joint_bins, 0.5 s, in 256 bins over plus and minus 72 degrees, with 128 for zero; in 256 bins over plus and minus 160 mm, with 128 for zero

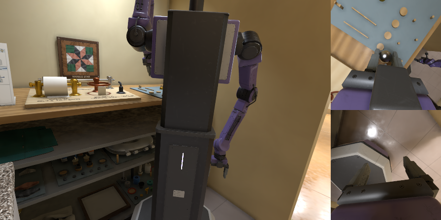R joints 38 22 40 62 -147 -25 118, 199 -242 420, 0 0 -100, 0 -100 0, 94. L joints 169 -2 -5 138 67 -17 -79, 437 232 997, 41 -16 -90, -36 -93 1, 37. Torso joints 762. Base. Camera -774 35 1082, 96 7 -27, 10 -99 7

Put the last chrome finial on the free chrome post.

128 128 128 128 128 128 128 255 126 120 99 133 142 133 149 0 128 128 128 128
